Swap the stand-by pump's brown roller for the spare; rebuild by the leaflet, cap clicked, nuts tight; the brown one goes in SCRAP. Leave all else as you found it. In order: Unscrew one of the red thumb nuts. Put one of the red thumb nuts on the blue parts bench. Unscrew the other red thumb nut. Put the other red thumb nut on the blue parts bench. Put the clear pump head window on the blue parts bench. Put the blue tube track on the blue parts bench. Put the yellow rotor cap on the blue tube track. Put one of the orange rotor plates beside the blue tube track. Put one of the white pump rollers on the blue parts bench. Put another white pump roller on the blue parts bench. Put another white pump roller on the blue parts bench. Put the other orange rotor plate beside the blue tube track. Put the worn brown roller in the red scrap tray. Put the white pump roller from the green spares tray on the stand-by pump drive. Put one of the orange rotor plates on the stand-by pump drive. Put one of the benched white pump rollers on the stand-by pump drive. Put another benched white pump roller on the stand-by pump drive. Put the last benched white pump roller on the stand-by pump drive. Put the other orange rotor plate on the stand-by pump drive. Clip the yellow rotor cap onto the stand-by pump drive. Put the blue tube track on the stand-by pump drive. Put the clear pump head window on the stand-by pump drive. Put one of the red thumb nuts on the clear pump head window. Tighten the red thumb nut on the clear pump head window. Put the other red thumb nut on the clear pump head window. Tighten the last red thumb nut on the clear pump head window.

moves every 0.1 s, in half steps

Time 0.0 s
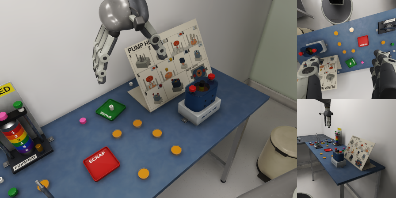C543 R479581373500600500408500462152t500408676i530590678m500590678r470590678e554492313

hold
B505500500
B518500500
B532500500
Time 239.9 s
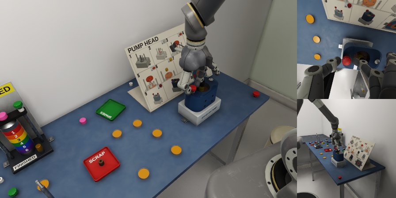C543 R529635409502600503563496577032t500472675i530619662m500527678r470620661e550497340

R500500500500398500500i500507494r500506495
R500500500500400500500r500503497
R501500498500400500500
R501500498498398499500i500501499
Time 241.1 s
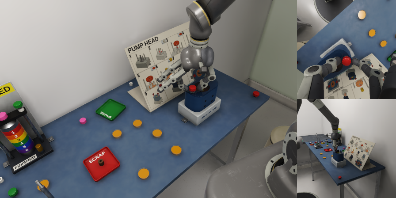C543 R529635409497600500400497492032t500471675i530624657m500527678r470624657e567499346

R500500500500422500500
R497500500500450500500t500504500m500496500
R500500500500480500500t500504499i500499501m500494498r500499501
Rt500514495i500494505m500477491r500496504
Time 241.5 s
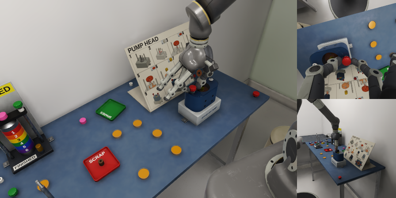C543 R529635409497600499408497461024t500475675i530624658m500523677r470624657e570500348

R500500500t500525490i500493506m500463482r500493506
Rt500526489i500492506m500461480r500492506
R500498500500518500500i500492506m500463481r500492506
R500498500500546500500t500522491i500492506m500466484r500492506
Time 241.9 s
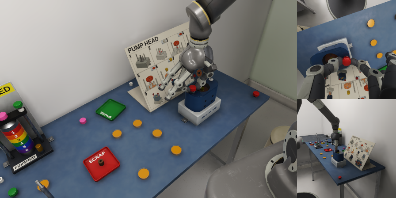C543 R529636409497600499404497471021t500477675i530614665m500521677r470615665e570500348

R500500500500572500500t500520492i500492505m500468486r500492505
R500500500500590500500t500519493i500492505m500471487r500492505
R500498500500598500500t500517493i500492505m500473488r500492505
R500500500500600500500t500516494i500492505m500474489r500492505
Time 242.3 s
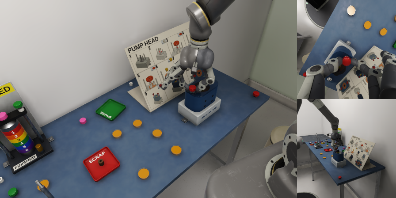C543 R529636409497600501408497539021t500477675i530604672m500521677r470605671e565498345

R500500500500602500500i500492504r500492505
R500498500500602500500i500494503m500475490r500492504
R500500500500602500500i500495502r500495502
R500500500500600500500t500516494i500496502r500497501
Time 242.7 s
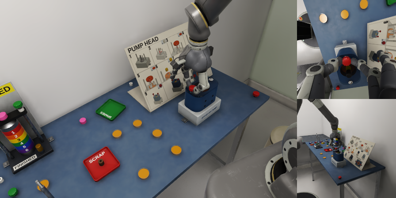C543 R529636409499600503463497593022t500477675i530597675m500522677r470596676e559497343

R500500500500600500500t500515494m500476490r500498501
R500500500500602500500
R500500500500602500500
R500500500500602500500
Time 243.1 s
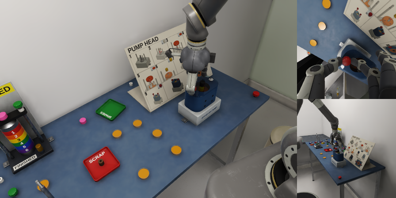C543 R529636409501600503539497592022t500476675i530595677m500521677r470595676e553497341

R500500500500602500500
R500500500500604500500
R500500500500606500500e480502500
R500500500500606500500
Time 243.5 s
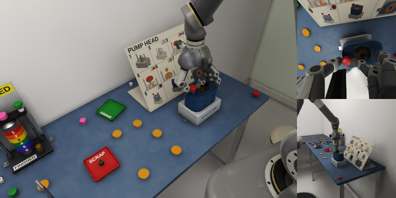C543 R529636409503600501594497535022t500476675i530595677m500521677r470595677e547497340

R500500500500608500500
R501500498500610500500
R501500498500610500500
R500500500498614499500t500515495m500477491
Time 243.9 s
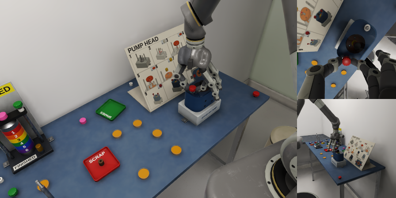C543 R529636409503600499593497463022t500476675i530595677m500521677r470595677e541498340

R500500500498602499500t500507498m500489497
R500500500500582500500t500499500m500500501
R501500498500534500500t500498500m500501500
R501500498500474500500t500497500m500502500
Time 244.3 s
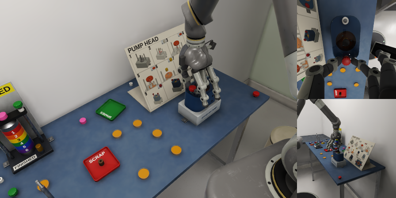C543 R529636409502600497558496418025t500474675i530595677m500523678r470595677e537499339

R500500500500428500500m500502499
R500500500500400500500
R500500500500388500500i500507497m500502500r500507497
R500500500502386501500t500499500i500517491r500517491
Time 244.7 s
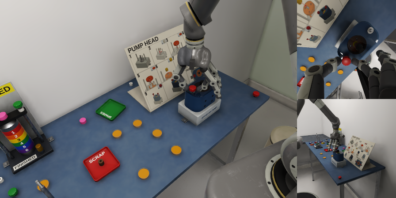C543 R529636409504600499599496485029t500473675i530599675m500525677r470599675e541499340

R500500500502390501500i500518489r500518489
R501498498500392500500t500498500i500515490m500502500r500515490
R501498498500394500500i500513490r500513490e532496504
R500500500500396500500i500511491r500511491
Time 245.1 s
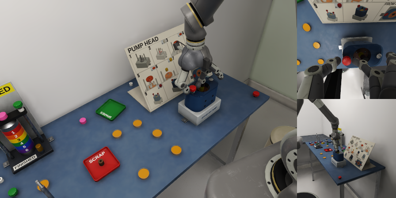C543 R529636409503600502578496563032t500471676i530618662m500527678r470618662e548497340

R502500501500396500500
R500500500500396500500i500504496r500504496
R501500498500398500500i500502498
R501500498500400500500r500501499
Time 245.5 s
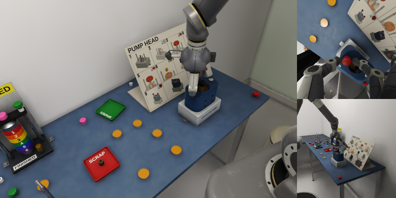C543 R529636409500600504509496600033t500471676i530624657m500527678r470624657e554497341

R500500500500400500500
R502500501498400499500r500501500
R502500501498400499500
R502500501499400502500
